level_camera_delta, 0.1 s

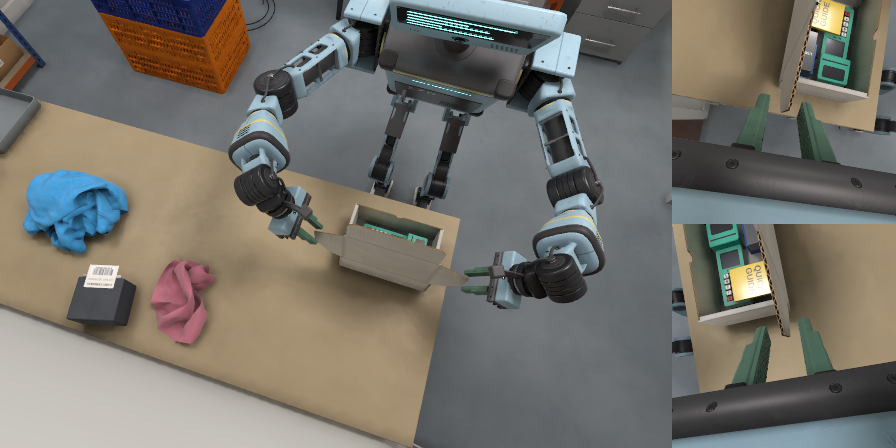R -44 896 369, 53 83 -16, -31 1 -95, 30. L 313 891 248, -53 82 20, 31 -2 95, 30. Base. Camera 1848, 1 92 40, 100 -1 0

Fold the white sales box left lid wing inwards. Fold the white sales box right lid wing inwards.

R510514496501500499470 L491516504501499499470
